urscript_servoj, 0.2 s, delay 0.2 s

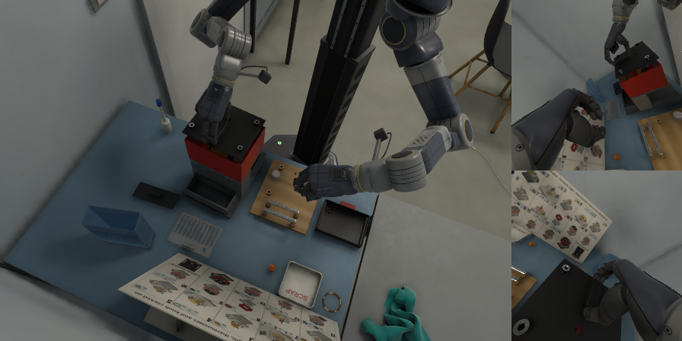R joints 27 42 -70 110 17 -86 39, 480 -30 296, 8 2 -100, 96 28 8, 55, tips 15 11 124, 24 82 126, 7 82 125, -10 43 56, -22 42 50. L joints 79 52 -67 98 92 -78 -49, 459 272 332, 14 -22 -97, -55 79 -26, 19, tips 15 -30 124, 23 -64 125, 6 -64 126, -10 -40 66, -21 -39 59. Torso joints 728. Base. Camera 825 400 1068, -37 -31 -88, -68 73 4
servoj([0.4761, 0.7348, -1.2188, 1.9131, 0.2938, -1.5023, 0.6815]) # right
rq_move(108) # right
set_thumb([0.015, 0.011, 0.124]) # right
set_index([0.024, 0.082, 0.126]) # right
set_middle([0.007, 0.082, 0.125]) # right
set_ring([-0.010, 0.043, 0.056]) # right
set_little([-0.022, 0.042, 0.050]) # right
servoj([1.3831, 0.9032, -1.1707, 1.7023, 1.5997, -1.3686, -0.8518]) # left
rq_move(203) # left
set_thumb([0.015, -0.030, 0.124]) # left
set_index([0.023, -0.064, 0.125]) # left
set_middle([0.006, -0.064, 0.126]) # left
set_ring([-0.010, -0.040, 0.066]) # left
set_little([-0.021, -0.039, 0.059]) # left
set_torso([0.728])
set_base([0.000, 0.000, 0.0000])

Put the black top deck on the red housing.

servoj([0.4789, 0.7303, -1.2146, 1.9026, 0.3044, -1.4950, 0.6761]) # right
rq_move(147) # right
set_thumb([0.017, 0.041, 0.118]) # right
set_index([0.023, 0.066, 0.124]) # right
set_middle([0.006, 0.067, 0.121]) # right
set_ring([-0.010, 0.042, 0.056]) # right
set_little([-0.021, 0.041, 0.051]) # right
set_thumb([0.014, -0.029, 0.124]) # left
set_index([0.024, -0.065, 0.125]) # left
set_middle([0.007, -0.064, 0.125]) # left
set_ring([-0.010, -0.041, 0.066]) # left
set_base([0.000, 0.000, 0.0003])
